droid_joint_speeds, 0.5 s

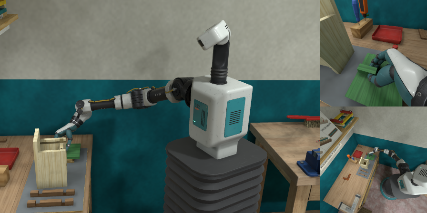R joints 7 65 58 111 -50 -12, 429 -607 61, 25 57 -79, 92 -40 0, 17, tips 15 31 123, 23 63 125, 6 63 124, -10 40 60, -21 41 54. Torso joints 375. Base. Camera 965 1036 954, -52 -77 -36, -84 54 4

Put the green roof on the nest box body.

[-0.12, 0.11, 0.20, -0.07, 0.08, 0.27, 0.98, -0.001, -0.003, 0.001, 0.001, -0.002, 0.000, 0.001, -0.004, 0.000, 0.000, 0.003, -0.006, -0.001, 0.002, -0.003, 0.000, 0.000, 0.000, 0.000]
